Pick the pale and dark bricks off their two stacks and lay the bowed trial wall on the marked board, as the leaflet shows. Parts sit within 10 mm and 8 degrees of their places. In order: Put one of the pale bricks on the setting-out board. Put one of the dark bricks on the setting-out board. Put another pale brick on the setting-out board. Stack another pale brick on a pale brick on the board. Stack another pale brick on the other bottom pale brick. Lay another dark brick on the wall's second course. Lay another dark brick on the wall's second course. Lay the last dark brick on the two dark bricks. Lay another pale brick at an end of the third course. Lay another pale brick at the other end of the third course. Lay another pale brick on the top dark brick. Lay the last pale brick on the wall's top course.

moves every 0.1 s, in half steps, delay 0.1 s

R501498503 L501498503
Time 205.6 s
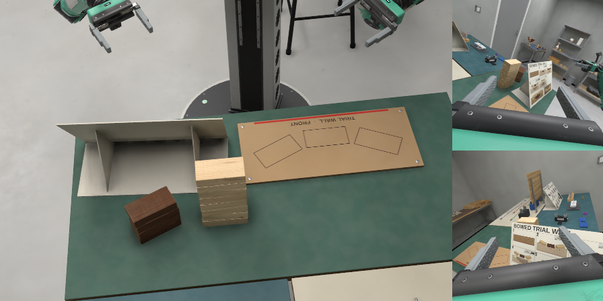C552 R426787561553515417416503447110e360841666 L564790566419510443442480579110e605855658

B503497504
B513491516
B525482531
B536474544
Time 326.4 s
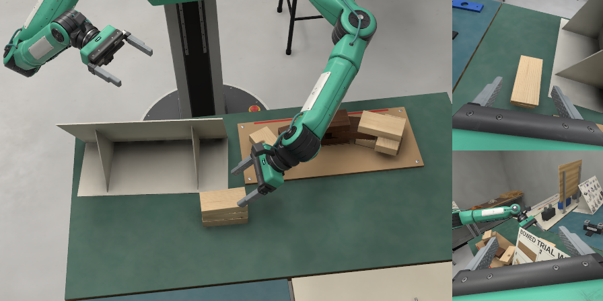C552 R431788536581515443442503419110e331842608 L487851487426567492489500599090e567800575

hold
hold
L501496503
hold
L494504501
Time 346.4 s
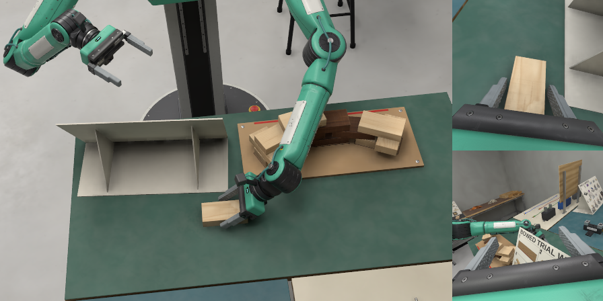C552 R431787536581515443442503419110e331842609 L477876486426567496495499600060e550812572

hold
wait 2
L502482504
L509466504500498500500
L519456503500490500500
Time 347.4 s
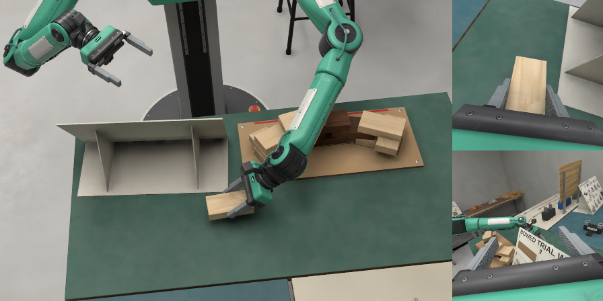C552 R431787536581515443442503418110e331842609 L484865487429568482475500597060e567805577

L541462511501462498500e562452522
L542466513502464497500
L544468513503464495500
L546470514503462495500
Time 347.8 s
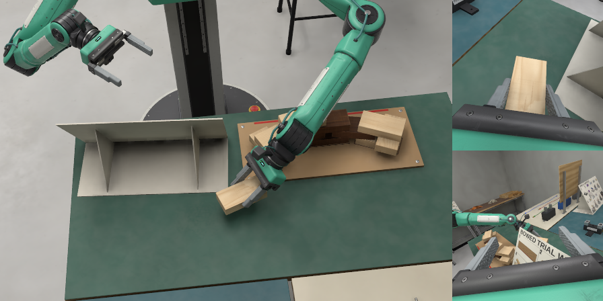C552 R431787536581515443442503418110e331841609 L491859489437570466452500588060e580794582

L547470517504462493500
L545472518506462494500
L544474520506464494500
L546476521506462494500
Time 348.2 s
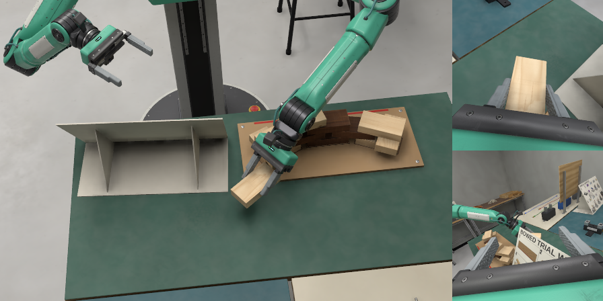C552 R431787536581515443442503418110e331842609 L501853492451573453430500572060e587780585

L548474522508462496500
L547476524507462497500
L548478525507462497500
L547480524507462497500
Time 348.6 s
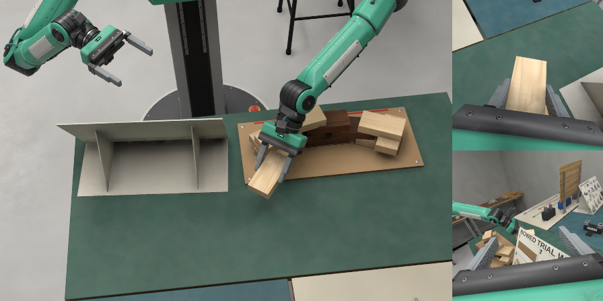C552 R431787536581515443442503418110e331841609 L511849497468577445413500549060e592776591

L545480526507462497500
L546482528504462498500
L546482528503462499500
L548482530503462499500e513492516
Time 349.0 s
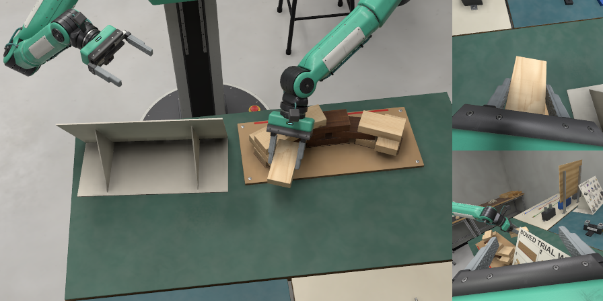C552 R431787536581515443442503418110e331841609 L521845502486580441403500523060e596776596

L548482530503462499500
L547484531500462500500
L545486533498462499500
L545486533498460499500
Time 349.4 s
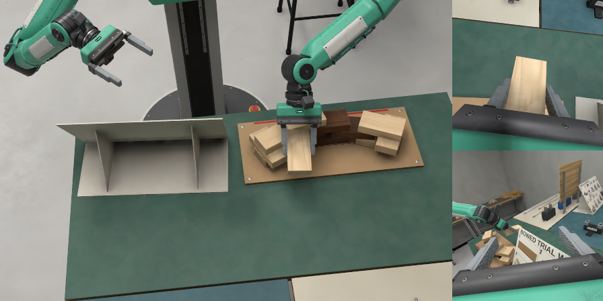C552 R431787536581515443442503418110e331842609 L531841508502580440400499495060e600775600

L545486533498462499500
L545486533497462498500
L544486534494462498500e506494509
L544488534494462498500e504494508
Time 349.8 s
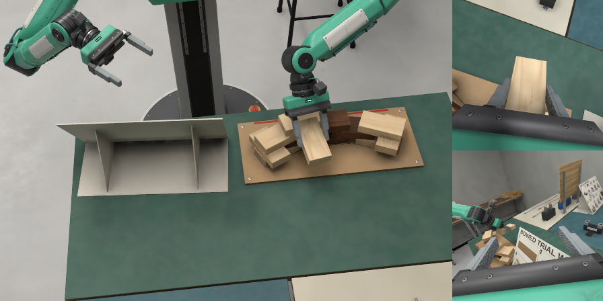C552 R431787536581515443442503418110e331842608 L541839515520579441406500467060e602775603

L545490537495462497500
L547490538494462494500
L545494540494462494500
L543494541494462494500
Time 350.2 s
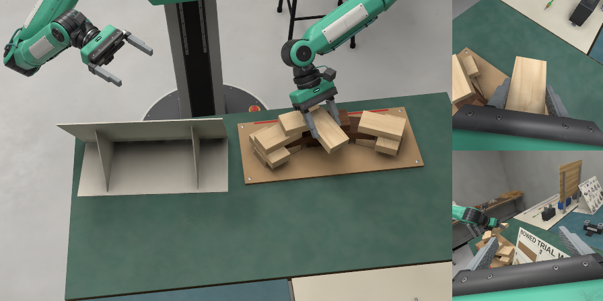C552 R431787536581515443442503418110e331842608 L552837524540575447420500440060e604775606

L543494541494462494500
L542496542494462494500
L540498544496462495500
L539500546496462495500
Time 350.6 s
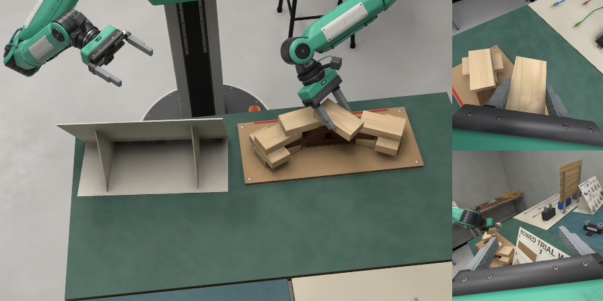C552 R431787536581515443442503418110e331842608 L560836531555571456437500422060e605777608

L539502546497462493500e500504500
L537506546499462494500e500506500
L534510547501462496500e500508500
L532518546499464497500e500502500
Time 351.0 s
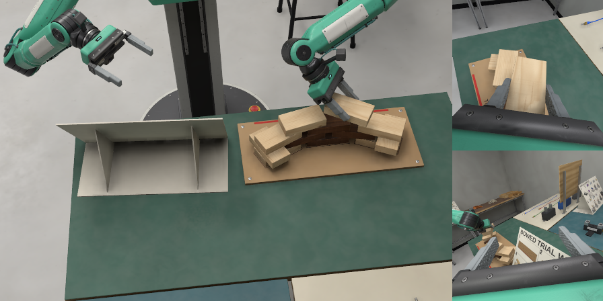C552 R431787536581515443442503419110e331842608 L569838542569568474465500406060e605778609

L527524542499468497500e498494496
Re501500498 L518526531499474497500e494500491
L508524520500482500500e494508491
L502514508500490500500
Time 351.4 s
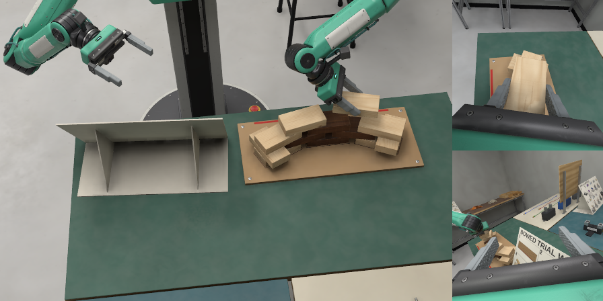C552 R431788536581515443442503419110e331842609 L573843548573567487482500402060e605779608

hold
hold
L501498503
L501500503
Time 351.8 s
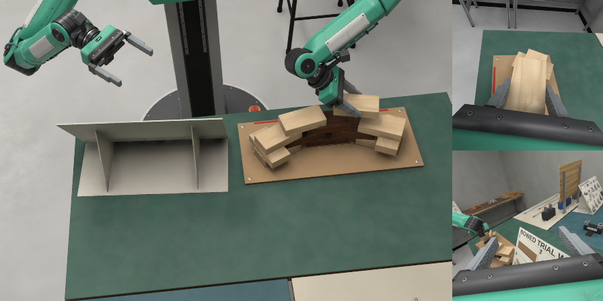C552 R431787536581515443442503419110e331841609 L573844549573567489485500401060e604779607

L500510500
L501520498498498499500
L501530498
L501536498
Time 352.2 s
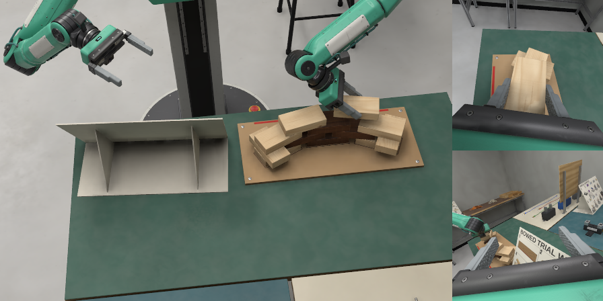C552 R431787536581515443442503419110e331841609 L574847548574567489486500401060e604781607

L500530500
L501520503
L498508503
L499502502500500500520
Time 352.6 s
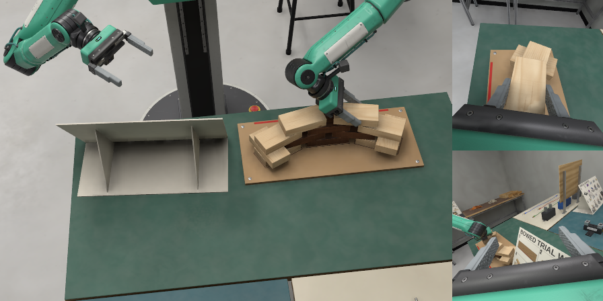C552 R431787536581515443442503419110e331841609 L574853548574567489486500401060e603783606

hold
hold
hold
hold
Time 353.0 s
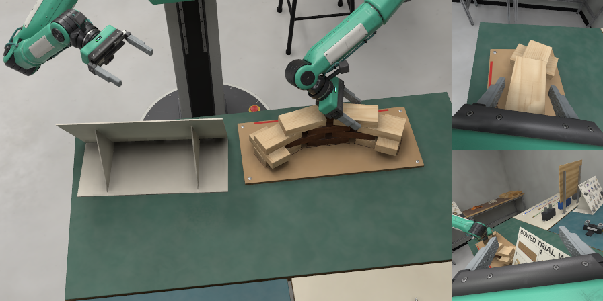C552 R431787536581515443442503419110e331841609 L574854548574567489486500401080e603783606

hold
L493482503500500500531
L485468504
L478456504500506500500e497478491
L476454503500512500500e497468491
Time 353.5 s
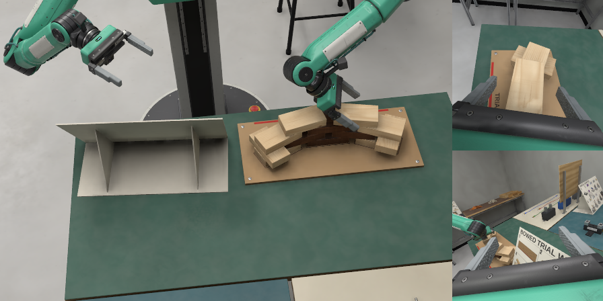C552 R431787536581515443442503419110e331842609 L571848548574567488484500401110e603781605

L476450500500520500500e499456494
L476448500500526500500e503456502
L476450500500532500500
L474452499501534498500
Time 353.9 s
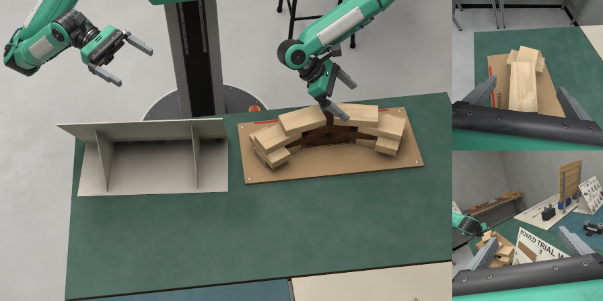C552 R431787536581515443442503418110e331842608 L565837548569567473463500407110e604773606

L474452499500536500500
L472450498500536500500
L473450501498536499500
L473452501498532499500
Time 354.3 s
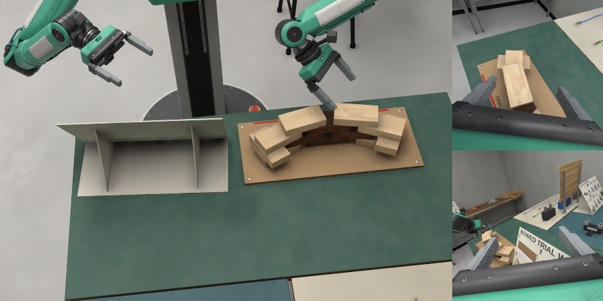C552 R431787536581515443442503418110e331842608 L560828547561566457443500418110e607768612

L481458499500526500500
L488468499500518500500
L494482501500510500500
L497492501
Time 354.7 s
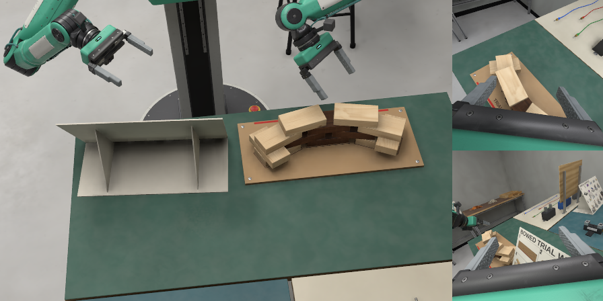C552 R431787536581515443442503418110e331842608 L557821547555566449431500427110e609766616

hold
hold
hold
hold
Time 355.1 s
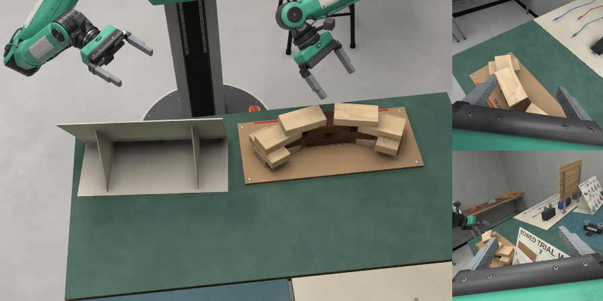C552 R431787536581515443442503419110e331842608 L557821547555566449431500427110e609766616

hold
hold
hold
hold
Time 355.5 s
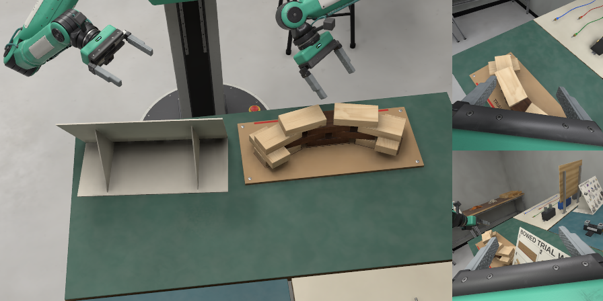C552 R431787536581515443442503419110e331842608 L557821547555566449431500427110e609766616

hold
hold
hold
hold
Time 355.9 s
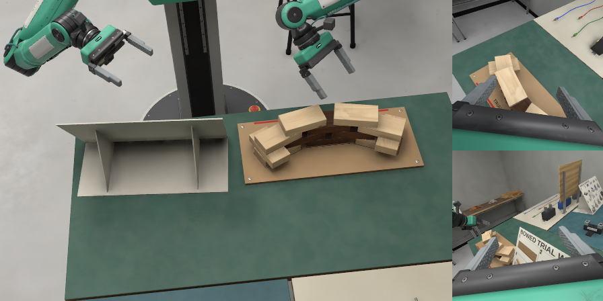C552 R431787536581515443442503419110e331842608 L557821547555566449431500427110e609766616

done
